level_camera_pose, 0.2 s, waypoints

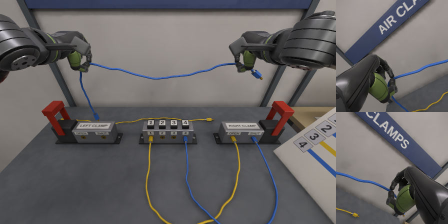R 212 155 445, 1 82 58, 1 -58 82, 0, tips 18 35 107, 20 50 108, 7 45 63, -10 43 56, -22 42 51. L -241 155 442, 0 82 57, 0 57 -82, 0, tips 17 -36 106, 19 -51 108, 7 -45 63, -10 -43 56, -22 -42 51. Base. Head 0 37. Camera 531, 0 61 79, 100 0 0
R553539361501582558501442582000t500500500i500500500m500500500r500500500l500500500 L440539361500582557500557418000t500500500i500500500m500500500r500500500l500500500 B500500500 E500500

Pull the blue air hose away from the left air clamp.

R553538360501581558501442581000t501511494i502490493m500500501 L440538360500582558500558418000t501490495i502510494m500501501r499500500l501501501 B448500498
